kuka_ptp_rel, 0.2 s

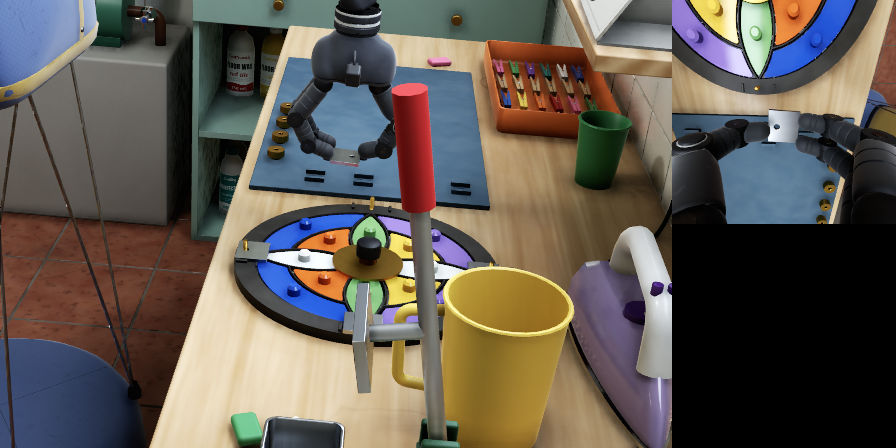R joints 120 38 -124 120 -66 13 -19, 663 -207 911, -1 0 -100, -100 -9 1, 31, tips 0 -28 159, 15 25 160, -15 25 160. Torso joints 612. Base. Camera 869 -1579 1522, -14 88 -46, 98 19 7

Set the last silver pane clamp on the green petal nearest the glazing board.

PTP_REL {A1 0.77, A2 -0.09, A3 -1.70, A4 -1.26, A5 0.92, A6 0.58, A7 -19.35}
GRIP(16.1)
